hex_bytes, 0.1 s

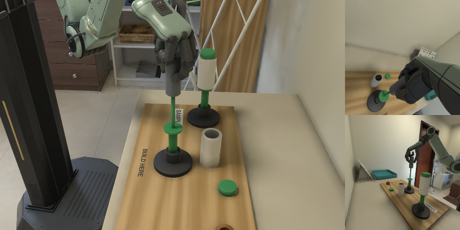R 2 338 679, 1 100 0, 73 -1 -68, 28, tips 19 33 149, 30 81 150, 8 80 150, -13 52 68. Camera 1448, 0 57 82, 100 0 0

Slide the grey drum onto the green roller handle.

800800821800800800E27800800800800800800800800800800800800
